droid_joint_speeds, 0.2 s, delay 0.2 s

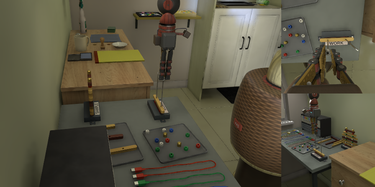R joints 16 4 34 102 0 40 -20, 497 -136 985, -1 0 -100, 6 -100 0, 13. Torso joints 252. Base. Camera 735 781 1384, -14 -88 -46, -99 14 3

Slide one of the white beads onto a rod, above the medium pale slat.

[-0.01, 0.24, 0.17, -0.07, 0.00, -0.34, 0.01, 1.00, 0.000, 0.000, 0.000, 0.00]
